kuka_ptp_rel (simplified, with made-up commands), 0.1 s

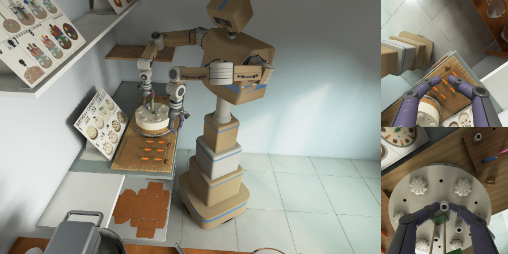R joints 87 30 -113 82 -66 1 -66, 423 -279 984, 0 0 -100, -88 -48 0, 13, tips 0 -15 146, 0 14 147. L joints 108 16 -114 85 -72 18 0, 435 183 1121, 0 0 -100, 94 35 0, 12, tips 0 15 146, 0 -14 147. Torso joints 685. Base. Camera 835 1043 1893, -38 -68 -62, -88 47 3

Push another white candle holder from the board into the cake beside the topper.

R: PTP_REL {A1 -0.30, A2 -0.06, A3 -0.06, A4 -0.18, A5 0.25, A6 -0.16, A7 -0.10}
R: GRIP(0.0)
L: GRIP(11.5)
